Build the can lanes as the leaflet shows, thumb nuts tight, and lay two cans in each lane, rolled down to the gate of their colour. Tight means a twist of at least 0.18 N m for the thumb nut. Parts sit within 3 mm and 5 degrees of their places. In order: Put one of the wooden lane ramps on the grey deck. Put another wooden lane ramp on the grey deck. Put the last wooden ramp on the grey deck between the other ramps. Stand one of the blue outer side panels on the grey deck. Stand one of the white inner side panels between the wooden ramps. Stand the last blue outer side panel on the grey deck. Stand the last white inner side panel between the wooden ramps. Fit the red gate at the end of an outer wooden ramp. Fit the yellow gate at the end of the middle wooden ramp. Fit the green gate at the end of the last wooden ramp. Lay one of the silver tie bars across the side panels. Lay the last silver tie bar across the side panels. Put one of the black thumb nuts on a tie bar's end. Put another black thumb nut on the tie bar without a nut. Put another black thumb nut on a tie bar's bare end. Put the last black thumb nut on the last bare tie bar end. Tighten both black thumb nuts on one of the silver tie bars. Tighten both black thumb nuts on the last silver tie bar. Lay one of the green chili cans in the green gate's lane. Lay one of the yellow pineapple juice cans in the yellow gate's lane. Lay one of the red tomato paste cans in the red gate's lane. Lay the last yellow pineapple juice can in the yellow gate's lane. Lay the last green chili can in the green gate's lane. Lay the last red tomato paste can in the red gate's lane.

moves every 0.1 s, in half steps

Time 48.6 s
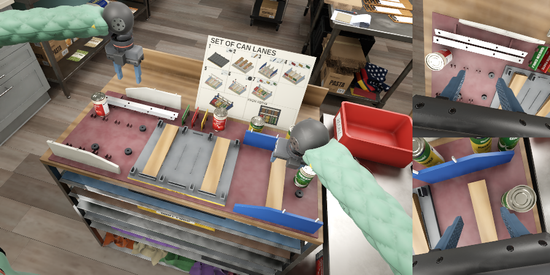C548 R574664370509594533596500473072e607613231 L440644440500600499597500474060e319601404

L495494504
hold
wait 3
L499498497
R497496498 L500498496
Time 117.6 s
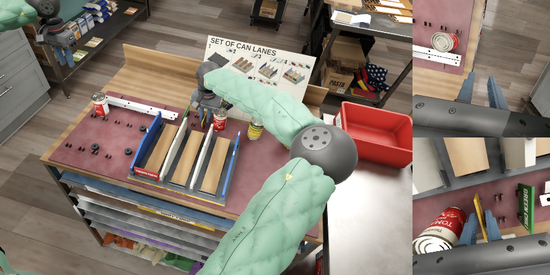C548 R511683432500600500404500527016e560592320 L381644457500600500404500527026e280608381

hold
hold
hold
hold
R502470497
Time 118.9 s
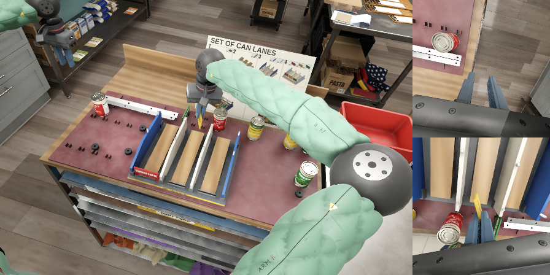C548 R503659410489599500403489480003e571585303 L381644457500600500404500527026e280608382

R458478378497426519500
R457482371493422521500e546542462
R459488368489420519500e540542469
R461502368488422518500e533546482
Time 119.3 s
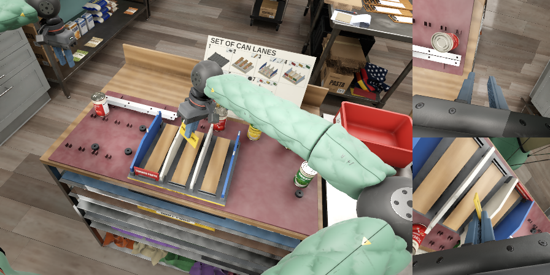C548 R495656384480597487431476432003e582591292 L380644457500600500404500527026e280608382

R464516375487426516500e526548494
R468528388486434513500e519546503
R475530406488446509500e510540510
R481522435490462506500e506530515
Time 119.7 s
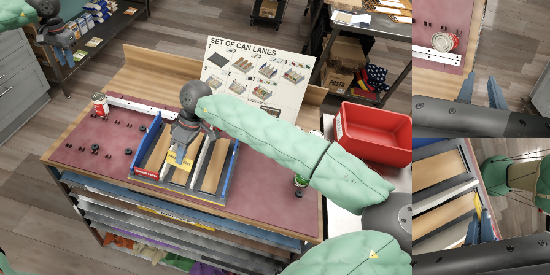C548 R489662362482594470468465412003e587599289 L381644457500600500404500527026e280608382

R489514455494474503500e501520514
R495506476496486503500
R499502490
hold
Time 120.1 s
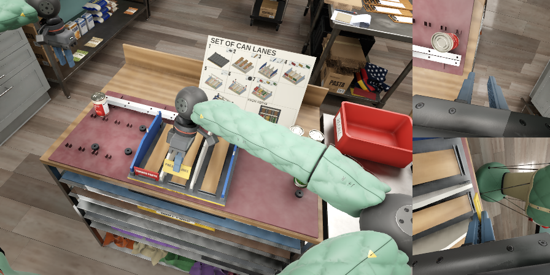C548 R488664358483592466476463410003e588601289 L381644457500600500404500527026e280608382

hold
R499516497
R499534497
R502544497
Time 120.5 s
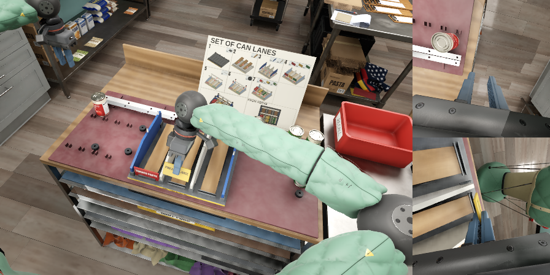C548 R488667358483592466476462410003e588603290 L380644457500600500404500527026e280608382

R502540497
R502534497e497514514
R501524498e495508513
R504512497e500514509
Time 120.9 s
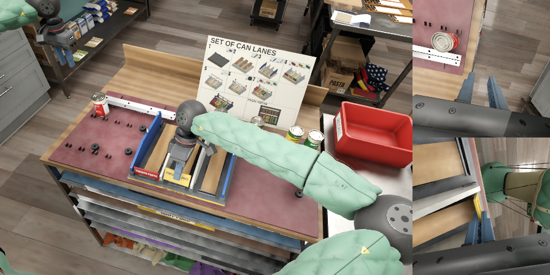C548 R488675358483592466476463410003e589606291 L381644457500600500404500527026e280608382

R505506496499500497500e500512509
R505504496498500492500e489498519
R499506497496498486500
R498508499
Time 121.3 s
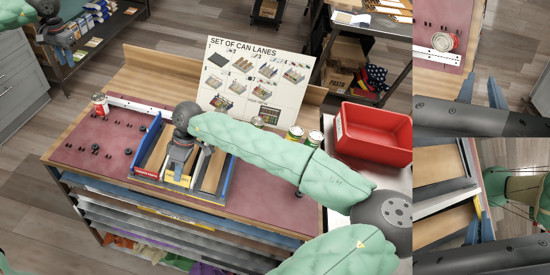C548 R489677358490593464475462411003e587605294 L380644457500600500404500527026e280608382

R498508499
R502504501
R502502501503500499500
R501502498515500494500
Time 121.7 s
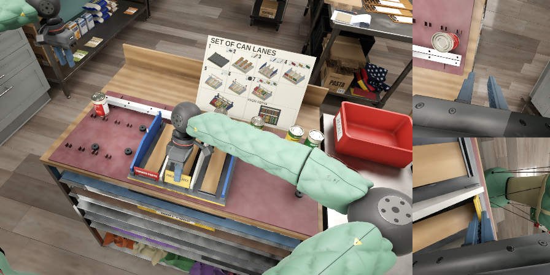C548 R489678359490593465475464410003e587605295 L381644457500600500404500527026e280608382

R498500495528500490500
R498500495535500490500
R499502493534500492500e504482477
R499504493533500491500
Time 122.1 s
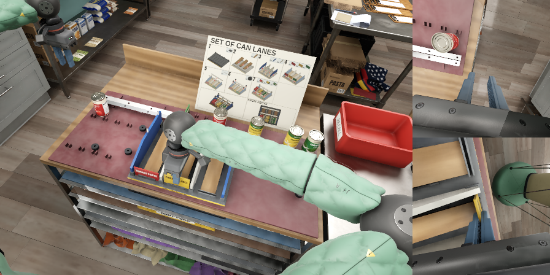C548 R488679358497599489473488404003e588601289 L381644457500600500404500527026e280608382

R499504493530500491500
R499504493519500495500
R500506496
R500504496
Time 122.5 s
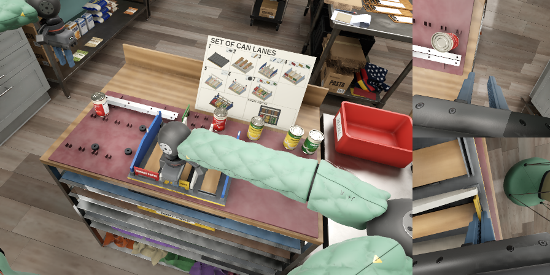C548 R488680357500600500473500404003e589599286 L381644457500600500404500527026e280608382

hold
hold
R501498498
hold
hold
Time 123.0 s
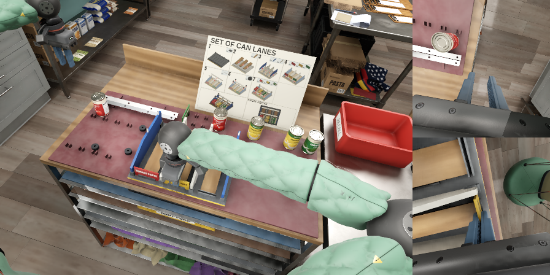C548 R488680357500600500473500404003e589600286 L381644457500600500404500527026e280608382

R500498496
R500498496500500500517
hold
hold
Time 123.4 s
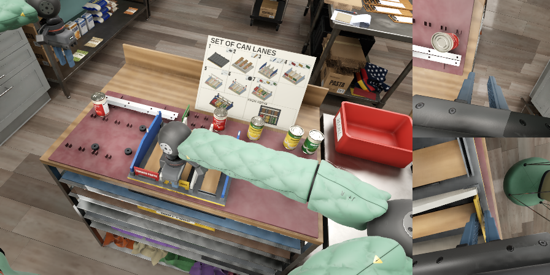C548 R488680357500600500473500404020e589600286 L381644457500600500404500527026e280608382

hold
hold
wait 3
R502470497 L525502491
R504442497 L555510487
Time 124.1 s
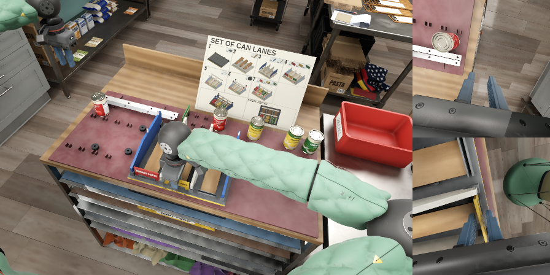C548 R488679357500600500473500404020e589599286 L382644457500600500404500527026e281608382

R515424497 L587518480
R533426493e506478464 L608524475e574460544
R570438489e522492439 L619526475e585456545
R605452485e537512417 L622526474e593460547
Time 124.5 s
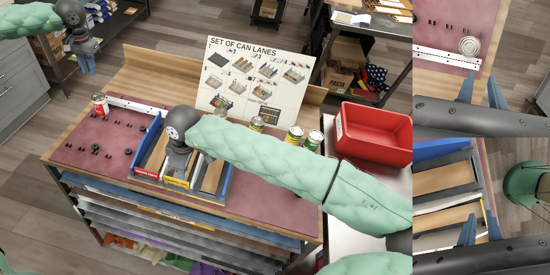C548 R496664356500600500473500404020e592594276 L403650453500600500404500527026e294600390

R625464485e542528409 L623528472e597470547
R630472485e537532413 L622528474e601474545
R630476485e532534417 L619528475e605476545
R630476485e528532422 L619528475e611480543
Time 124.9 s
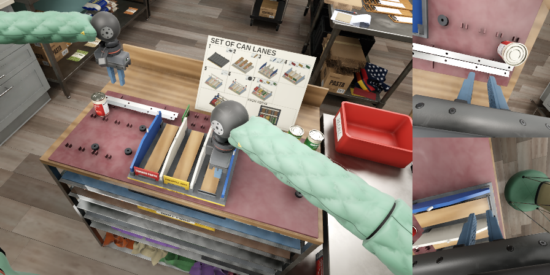C548 R523658354499600500473500404020e601600255 L429657449500600500404500527026e313593398

R628476484e522530428 L619526475e616484539
R630474485e516530434 L619526475e619490537
R631474486e514528442 L619526475e621494533
R630474485e512526449 L620528473e625498530
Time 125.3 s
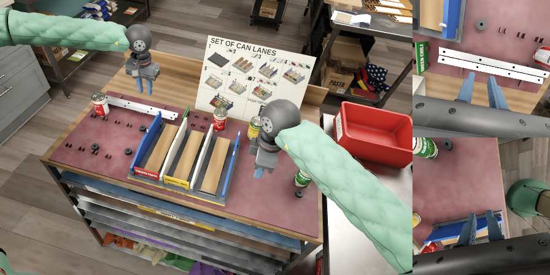C548 R551653352499600500473500404020e605606238 L455663444500600500404500527026e335590405

R630476485e508524456 L619528475e624504528
R630476485e506520464 L617528476e625508522
R629474487e505518475 L607526477
R627472486e503514481 L594522479
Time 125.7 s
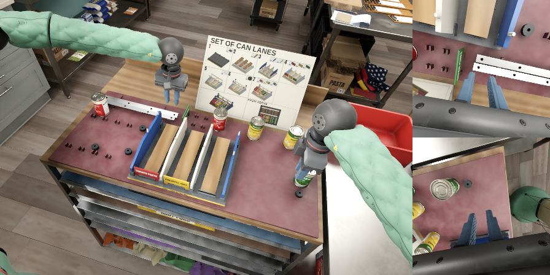C548 R579649349499600500473500404020e607611227 L480670440500600500404500527026e359589410

R617476487e503512490 L568514485
R603478491e502508497 L544510490
R575482493e502504505 L518502496
R549484495e501502510
